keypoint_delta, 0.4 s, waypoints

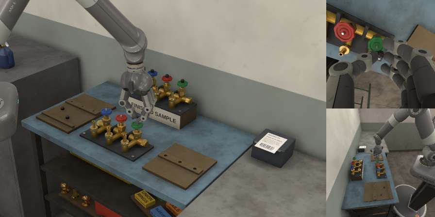R -73 772 1380, 5 100 -1, 96 -5 -26, 10, tips 0 -17 175, 30 11 177, 0 16 178, -30 12 177. Base. Camera 917, 1 48 88, 100 -2 0

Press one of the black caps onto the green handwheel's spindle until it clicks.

R494508509509499498490501503t500503499i500500500m500496499r500500500 B500500500
